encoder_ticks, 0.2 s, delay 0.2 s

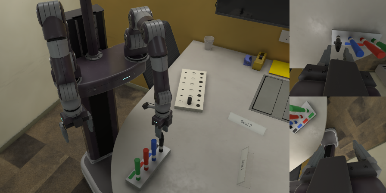R joints 15 3 30 117 0 30 -15, 342 -264 318, 0 0 -100, 0 -100 0, 94. L joints -13 29 44 87 0 19 30, 416 104 169, 1 0 -100, 28 -96 0, 42. Torso joints 812. Base. Camera 1148 -443 1184, -64 40 -65, 54 84 -1
2216,2080,2391,3375,2047,2394,1881,94,1895,2383,2546,3041,2046,2267,2391,42,812,0,0,2048

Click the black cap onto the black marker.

2215,2080,2391,3375,2046,2394,1882,94,1948,2317,2532,3086,2048,2301,2347,42,812,0,0,2048
